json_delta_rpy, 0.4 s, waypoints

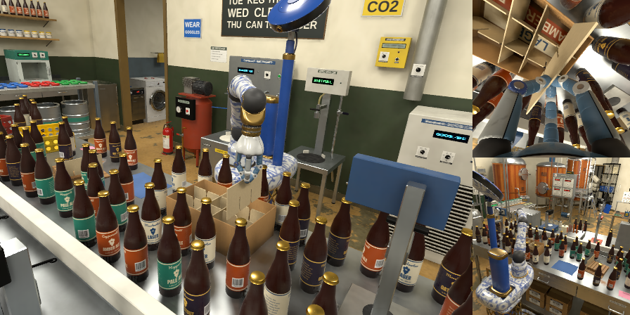R 512 339 240, 0 -1 -100, -2 100 -1, 0, tips 0 -9 147, 5 3 146, -6 3 145. Base. Camera 1254 815 632, -77 -54 -34, -59 80 5

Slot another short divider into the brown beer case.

{"arm": {"position": {"x": 2.9, "y": 0.0, "z": -12.6}, "rotation": {"roll": -0.5, "pitch": 0.1, "yaw": 0.5}, "grip": 0.12, "thumb": {"thumb_x": 1.0, "thumb_y": 25.0, "thumb_z": -17.0}, "index": {"index_x": -13.0, "index_y": -19.0, "index_z": -14.0}, "middle": {"middle_x": 12.0, "middle_y": -19.0, "middle_z": -13.0}}}
